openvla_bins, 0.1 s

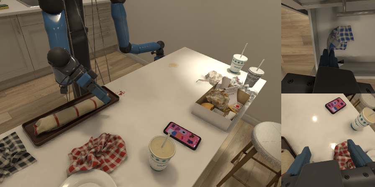R -147 11 743, 67 64 38, 30 24 -92, 94. L 175 -230 1675, 4 81 59, -84 35 -42, 4. Base. Camera 1560, 9 -77 -63

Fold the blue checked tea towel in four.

128 128 128 128 128 128 254 131 129 135 129 129 123 6 128 128 128
